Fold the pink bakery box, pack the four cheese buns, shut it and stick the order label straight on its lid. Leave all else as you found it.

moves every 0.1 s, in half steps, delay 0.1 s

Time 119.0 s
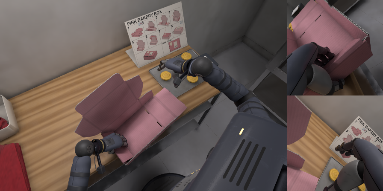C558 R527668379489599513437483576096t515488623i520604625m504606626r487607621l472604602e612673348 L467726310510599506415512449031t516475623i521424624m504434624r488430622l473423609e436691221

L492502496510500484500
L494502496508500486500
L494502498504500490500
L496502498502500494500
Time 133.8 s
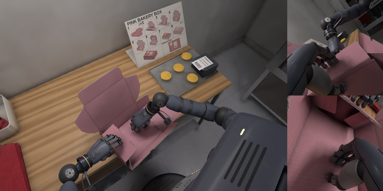C558 R496728338499600500411499455024t516529624i521567625m504568625r487569622l472571609e592691337 L465709307543581540441559446051t515486625i521421626m505418626r487421622l473418609e444694201

L500508502m499503500
Lm499505500
Lm499506499
R500496502i500501500m500501500r500501500l500501500 Li500501499
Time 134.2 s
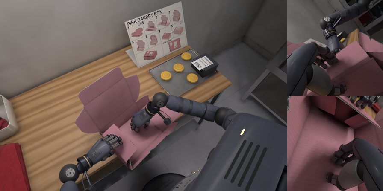C558 R496728338499600500411499455025t516529624i521568625m504568625r487569622l472571609e592691337 L466710307543580540441559446052t515486625i521421626m504417626r487421622l473418609e445694201

R500470502t499490501i500507501m500506501r500506501l500506501 Lm499507499
R500446500500506500500t500483501i500515501m500515501r500513501l500511501 Lm499507499
R500436492500520500500t500481500i500518500m500518500r500513501l500517500 Lm500508499
R501436482500536498500t500485499i500514499r500512499
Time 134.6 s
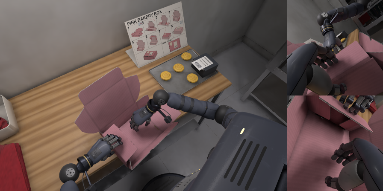C558 R496718338499600500408499461053t515513625i521581626m504581626r487580623l472583610e593690338 L466710307544580540441559446051t515486625i521422625m503418625r487421622l473418609e445694201

R503440476498546498500t500492499r500508499 Li500499501m500508499
R507448470500552498500l500502499 Lm500508499
R513462462500554498500r500503500
R519474455500554498500 Lm500509499
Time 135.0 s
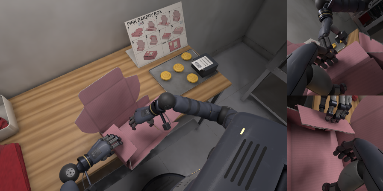C558 R498707331500600500400500497068t515505624i521588625m504588625r487588622l473588610e593692336 L466710307543580541441559446051t515486625i521421626m504419625r487421622l473418609e445694201

R526490449500554500500l500503499
R530500445500554500500
R534504443500554500500 Lm500509499
R532508447500550500500
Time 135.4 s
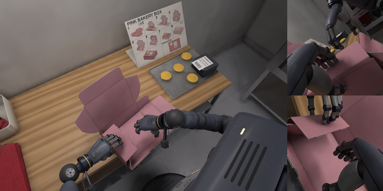C558 R504706320500600500407500536068t515505624i521588625m504588625r487589622l473589609e594699326 L466709307543580541441560446051t515486625i521421626m503420625r487421622l473418609e445694201

R521524461500542500500
R511542474502532502500
R502556490502522502500 Lm501509498
R494554504502512502500
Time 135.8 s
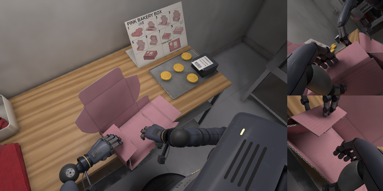C558 R507714314498600501419498559068t515505624i521588625m504588625r487589622l473589609e597704315 L466709307543580541441560446050t515486625i521421626m503421625r487421622l473418609e445694201

R484532516502504502500
R477508523
R475498525 Lm501507499
R475496525
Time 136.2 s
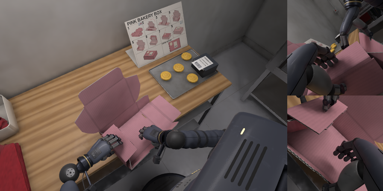C558 R503717318497600502420497560070t515503624i521588625m504588625r487589622l473589609e596704315 L466710307543580541441559446049t515486625i521421626m504423624r487421622l473418609e445694201

R475498527
R479498523t500503501 Lm500505500
R488500514 Lm500504500
R498498500t501505501
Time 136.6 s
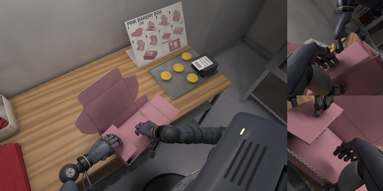C558 R499717322498600502420497560071t514502624i521588625m504588625r487589622l473589609e592704317 L465710307543580541441559446049t515486625i521421626m504424625r487421622l473418609e445694201

R512492484502500502500 Lm500503500
R523478477504500504500t501505500 Lm501502501
R519450481506498506500
R506422490506496510500t500499500 Lm501501500
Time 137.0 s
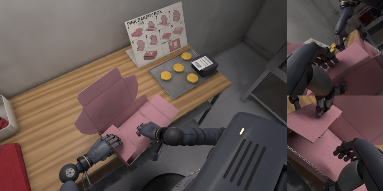C558 R503711318495600504420493560066t515508625i521588625m504588625r487589622l473589609e594704317 L465710307543581541441559445049t515486625i521421626m504423625r487421622l473418609e445694201

R496404504508494512500 L500504500m500501500
R488398514510494512500 L500502500
R477398525510496512500e435476544 L500498500m499500500
R471402533508496512500e431470546 L500498500498500500500
